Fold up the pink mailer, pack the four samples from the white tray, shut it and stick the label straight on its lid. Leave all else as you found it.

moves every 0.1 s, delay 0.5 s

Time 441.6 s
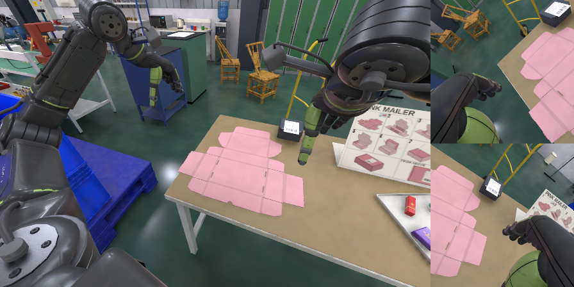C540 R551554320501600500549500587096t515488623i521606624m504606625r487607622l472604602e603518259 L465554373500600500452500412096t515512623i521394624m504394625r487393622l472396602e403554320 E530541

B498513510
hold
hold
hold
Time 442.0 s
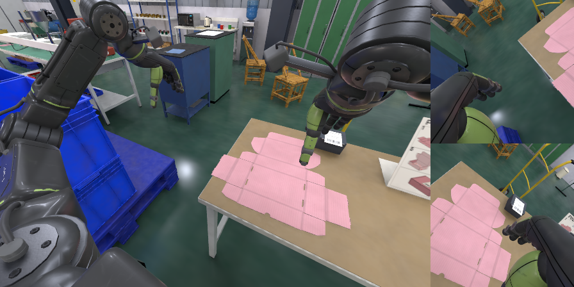C540 R553554320501600500549500587096t515488623i521606624m504606625r487607622l472604602e606519258 L467554372501600500452500413096t515512623i521394624m504394625r487393622l472396602e406554320 E530541

hold
hold
hold
R501499498
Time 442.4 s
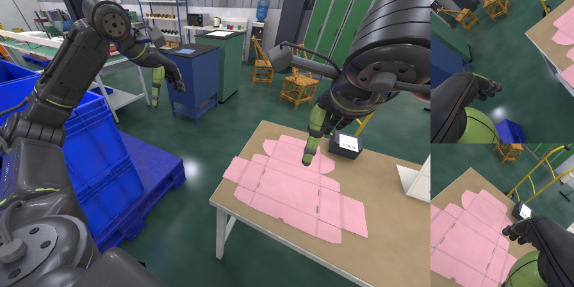C540 R553554320501600500549500587096t515488623i521606624m504606625r487607622l472604602e606519258 L468554372500600500451500413096t515512623i521394624m504394625r487393622l472396602e406554321 E530541

hold
hold
hold
E490504
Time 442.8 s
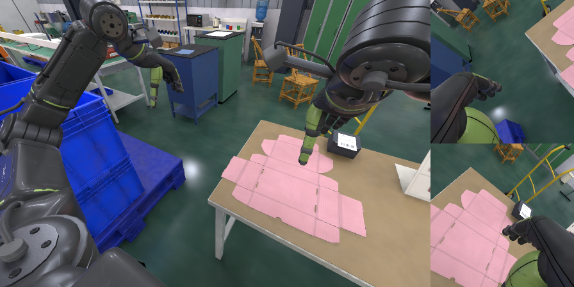C540 R552554320501600500549500587096t515488623i521606624m504606625r487607622l472604602e604518259 L466554373500600500452500412096t515512623i521394624m504394625r487393622l472396602e405554321 E530541

E465513
E433525
E409535
E403538
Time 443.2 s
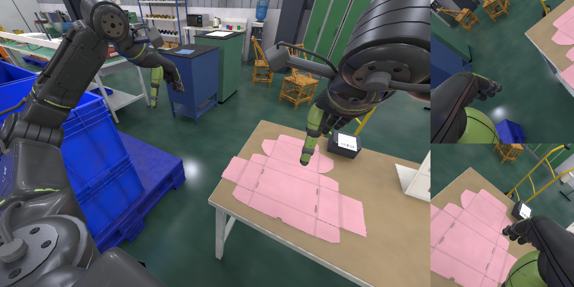C540 R552554320501600500550500587096t515488623i521606624m504606625r487607622l472604602e604519258 L466554373500600500452500413096t515512623i521394624m504394625r487393622l472396602e405554321 E530541

E418532
E448520
hold
hold
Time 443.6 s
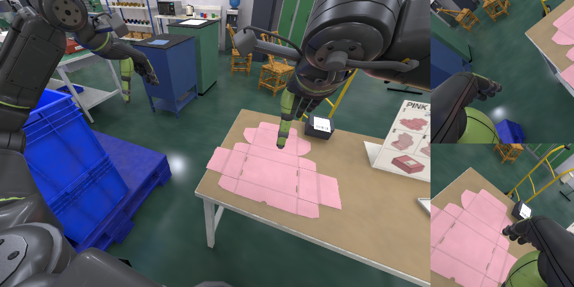C545 R531553330501600500529500596096t515488623i521606624m504606625r487607622l472604602e596517282 L435552362500600500472500404096t515512623i521394624m504394625r487393622l472396602e387552297 E517546

hold
hold
hold
hold
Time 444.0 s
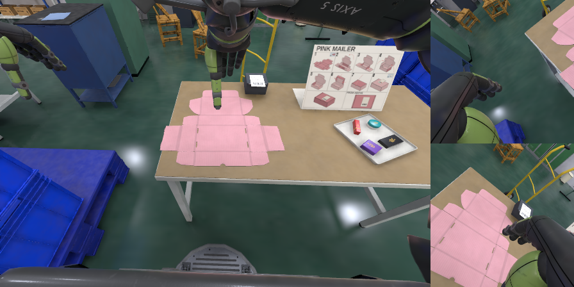C551 R504551336501600500502500600096t515488623i521606624m504606625r487607622l472604602e579515306 L403551341500600500499500400096t515512623i521394624m504394625r487393622l472396602e374550265 E501552

Lt501500500i500499500
Lt520488503i501493497m500496500r500499500
Lt550458495i502483492m500486497r499491497l499498499
Lt558429477i504469479m500466488r498484494l495492495
Lt533412458i505471478m500466485r496471483l491486489
Lt493423456m500472483l491486486
Lm501486488r498486489l494491490
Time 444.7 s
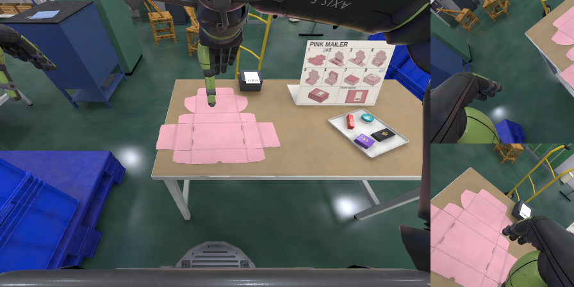C551 R502551336501600500500500600096t515488623i521606624m504606625r487607622l472604602e577515308 L401551339500600500501500400096t516512623i521394624m504394625r487393622l472396602e373550263 E500552

Lt483481490r499495495l497496495
Lt494498501i501500500m500510508r499500500
Lt494508510i502510508m500557521r501525515l500509506
Lt488515515i502520514m500599494r505579511l506548514
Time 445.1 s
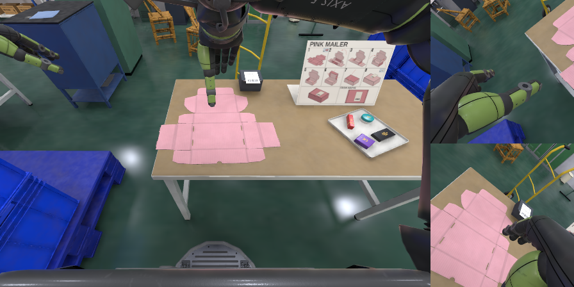C551 R502551336501600500500500600096t515488623i521606624m504606625r487607622l472604602e578515308 L401551339500600500501500400052t580429593i525365607m504358613r484369610l465385595e373550263 E500552

Lt480519514i502518512m501593450r507598471l515578490
Lt481515508i501512506m505548437r505568442l515565459
Lt488508504i501503501m502508464r503524450l514530454
Lt494503500i501500500m499500488l505504475
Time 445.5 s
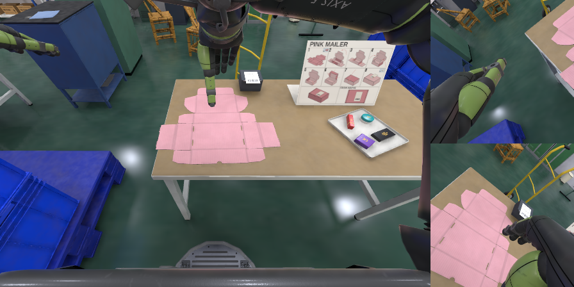C551 R502551336501600500500500600096t515488623i521606624m504606625r487607622l472604602e578515308 L401551339500600500501500400024t558400578i527364605m504357614r483362604l461382591e373550263 E500552

Lt498502501i500499499m500500496l500500493
Li500499499r500499495l500499495
R500500498499500501500 Lt500502501
R499502497497500502500 Lt500501500
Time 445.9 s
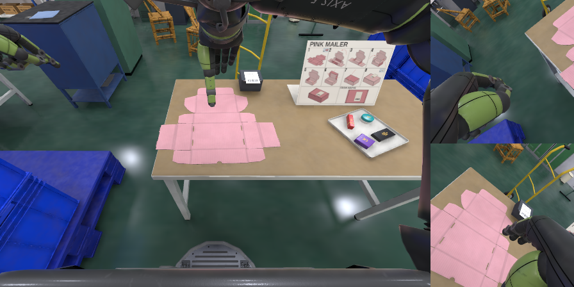C551 R502551336501600500500500600096t515488623i521606624m504606625r487607622l472604602e578515308 L401551339500600500501500400000t535420594i529390622m506460568r490463567l478463565e373550263 E500552

R497505495495501504500
R495508492492502506500e500504502
R492509489488502508500e501504502
R490510487485502510500e501507503
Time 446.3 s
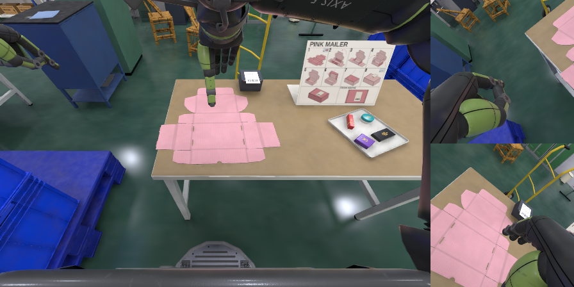C551 R502551336501600500500500600096t515488623i521606624m504606625r487607622l472604602e578515308 L401551339500600500501500400000t533421595i528392624m506460564r490463560l478462556e373550263 E500552

R487511485482503512500e502510504
R485510483479505514500e502512504
R483507481477507515500e501514505
R481503479474508517500e503515505
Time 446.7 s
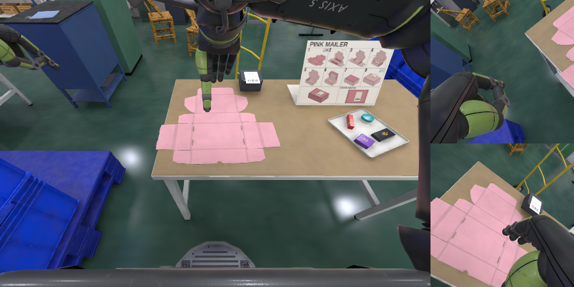C551 R499554333494599490501510599096t515488623i521606624m504606625r487607622l472604602e578517309 L401551339500600500501500400000t533422595i528393624m506460564r490462559l478462554e373550263 E500552

R480498479471510518500e503517505
R479493480468512519500e502518505
R478487483465514519500e504519504
R478480489462516519500e504520504
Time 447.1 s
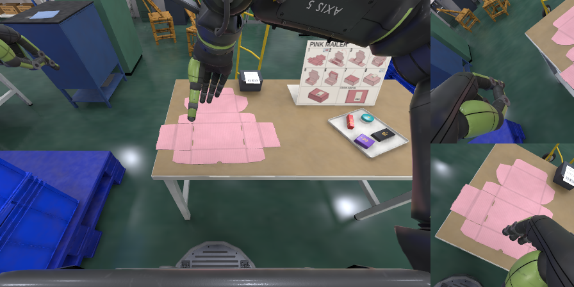C551 R492559325474589463503539592096t515488623i521606624m504606625r487607622l472604602e579520310 L401551339500600500501500400000t533422595i528393624m506460564r490462559l478462554e373550263 E500552

R480474496460517519500e504522504
R483469505457518519500e505523503
R487466516454520518500e505523502
R491465528452521517500e503523502
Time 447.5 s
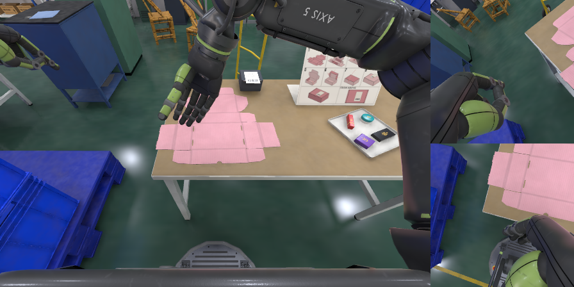C551 R481556316445554436500576565096t515488623i521606624m504606625r487607622l472604602e580528312 L401551339500600500501500400000t533422595i528393624m506460564r490462559l478462554e373550263 E500552

R496468539451521516500e504525501
R503473551448521516500e504526500
R510480561446520516500e505527499
R516492567446519515500e503526499
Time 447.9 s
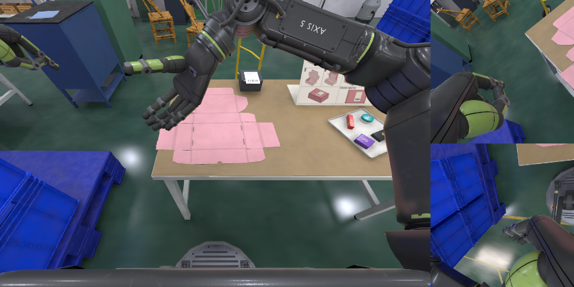C551 R471542316420493440485598509096t515488623i521606624m504606625r487607622l472604602e582537313 L401551339500600500501500400000t533422595i528393624m506460564r490462559l478462554e373550263 E500552

R522504570446518514500e505525497
R528516571446517514500e504524497
R532528569446515514500e504524496
R536539566447515515500e504524495
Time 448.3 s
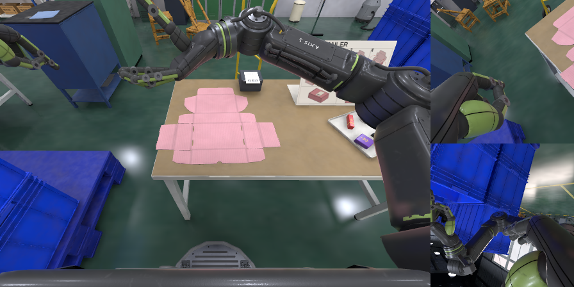C551 R470527341418443503452567444096t515488623i521606624m504606625r487607622l472604602e585549314 L401550339500600500501500400000t533422595i528393624m506460564r490462559l478462554e373550263 E500552

R543547563449517514500e506525493
R557551563451520513500
R569556559453522513500
R573558547456522514500
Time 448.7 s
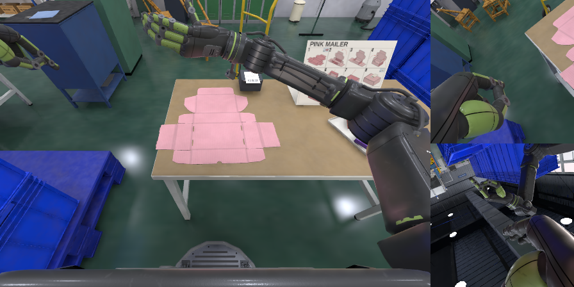C551 R481534375438458566427498431096t515488623i521606624m504606625r487607622l472604602e587559312 L401550339500600500501500400000t533422595i528393624m506460564r490462559l478462554e373550263 E500552

R571560534458522515500
R567560523461521515500
R561557512465519515500e509516489
R556552505469518514500e509513489
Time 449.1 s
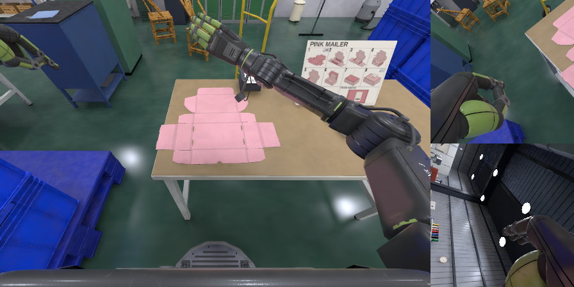C551 R502555401463504593420449470096t515488623i521606624m504606625r487607622l472604602e590567309 L401550339500600500501500400000t533422595i528393624m506460564r490462559l478462554e373550263 E500552

R549546499473517513500e507511491
R541541494477515511500e506509492
R535534492481512510500e505507493
R528527492484510508500
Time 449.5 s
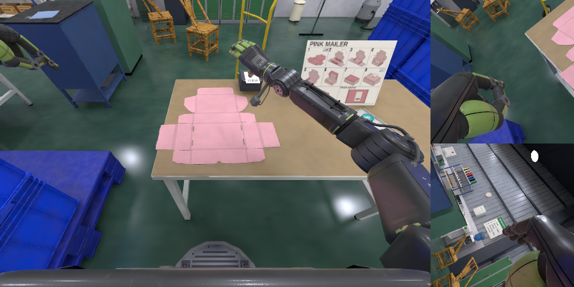C551 R532583415484555582435432533096t515488623i521606624m504606625r487607622l472604602e595575304 L401550339500600500501500400000t533422595i528393624m506460564r490462559l478462554e373550263 E500552

R522521493487509506500
R515514494491506505500
R508508495495503503500
R503502497
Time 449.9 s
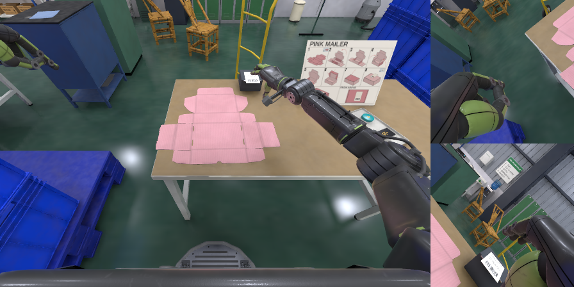C551 R552605413488580559460442571096t515488623i521606624m504606625r487607622l472604602e599579300 L401550339500600500501500400000t533422595i528393624m506460564r490462559l478462554e373550263 E500552

hold
hold
hold
hold
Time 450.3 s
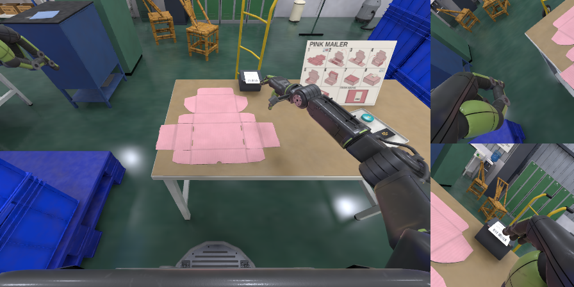C551 R561614410486588545474453584096t515488623i521606624m504606625r487607622l472604602e601581297 L401551339500600500501500400000t533422595i528393624m506460564r490462559l478462554e373550263 E500552

R501498499
R501497498
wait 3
Rt500503501i500499500m500499500r500499500l500499500 L506509506500502500500
Rt500510503i500495502m500497501r500497500l500498501 L512520513500504500500
